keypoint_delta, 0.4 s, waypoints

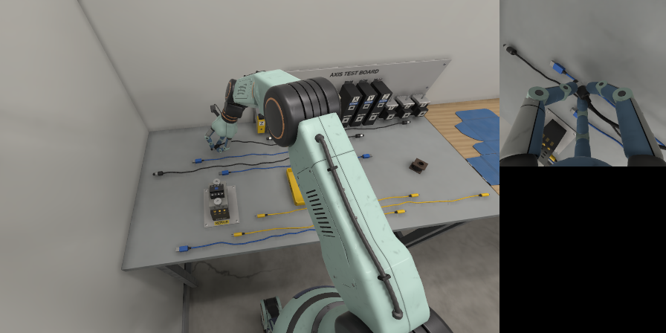R -130 626 558, -39 92 -5, 91 39 13, 16, tips 0 -18 145, 14 7 146, -13 7 146. Base. Head -8 54. Camera 1542, 0 81 59, 100 0 0

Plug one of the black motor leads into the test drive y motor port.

R502491484515506500488494496t500505498i490497496m510494495 B500500500
